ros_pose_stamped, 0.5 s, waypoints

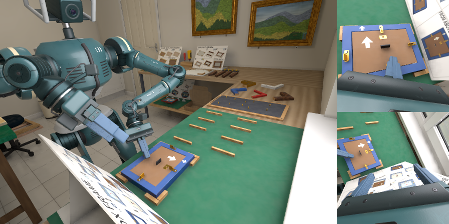R 522 -186 283, 47 41 -78, 88 -22 42, 110. L 408 -8 58, 64 -27 -72, -38 -92 1, 0. Base. Camera 853 -366 496, -60 68 -42, 78 62 -9
right_pose: {position: {x: 0.5215, y: -0.1857, z: 0.2830}, orientation: {x: 0.706, y: 0.626, z: 0.331, w: 0.005}}
right_gripper: {position: 0.1099}
left_pose: {position: {x: 0.4079, y: -0.0083, z: 0.0584}, orientation: {x: 0.910, y: -0.178, z: 0.368, w: 0.077}}
left_gripper: {position: 0.0000}
base: {forward: 0.0000, left: 0.0000, turn_left: 0.000}

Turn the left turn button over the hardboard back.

left_pose: {position: {x: 0.4160, y: 0.0254, z: 0.0754}, orientation: {x: 0.909, y: -0.178, z: 0.368, w: 0.077}}
